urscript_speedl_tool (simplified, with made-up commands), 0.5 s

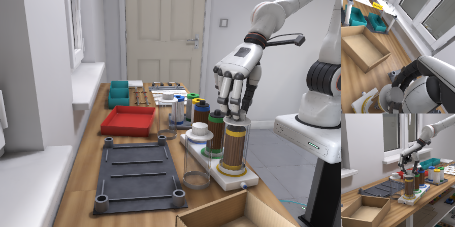R 204 260 772, -1 100 1, -71 0 -70, 34, tips 22 38 176, 34 93 178, 9 93 178, -15 61 79, -32 59 72. Base. Camera 484, 1 33 94, 100 -3 0

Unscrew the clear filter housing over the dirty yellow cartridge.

speedl(in_tool([0.001, 0.001, -0.002, -0.01, 0.01, -0.88]), a=5)
rq_move(220)
set_thumb([0.000, -0.002, 0.002])
set_index([0.000, 0.000, 0.000])
set_middle([0.001, 0.002, 0.000])
set_ring([0.000, 0.000, 0.000])
set_little([0.000, 0.000, 0.000])
set_base([0.000, 0.000, 0.000])
